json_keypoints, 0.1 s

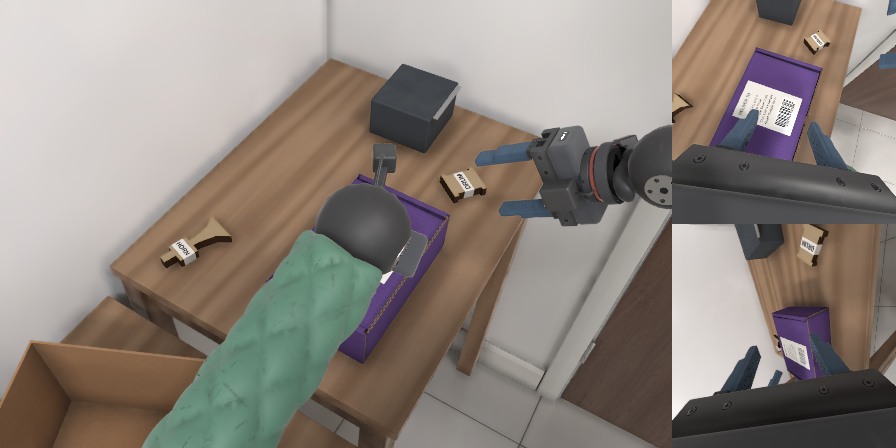R 550 -314 173, 79 23 -58, -55 -16 -82, 70. L 599 -153 140, 33 -49 -80, -90 -41 -12, 69. Base. Camera 264 224 764, 48 -44 -76, -66 -75 1
{"right": {"points": [456.2, -342.0, 242.0, 575.1, -307.2, 209.6, 525.6, -321.6, 136.3]}, "left": {"points": [558.6, -93.8, 236.5, 558.6, -171.2, 134.7, 638.8, -134.4, 145.5]}, "base": [0.0, 0.0, 0.000]}

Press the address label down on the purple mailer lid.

{"right": {"points": [455.5, -340.7, 242.5, 574.6, -305.9, 210.4, 525.2, -320.3, 136.9]}, "left": {"points": [543.7, -46.0, 259.2, 543.3, -123.7, 157.4, 624.2, -86.8, 168.3]}, "base": [0.0, 0.0, -0.001]}
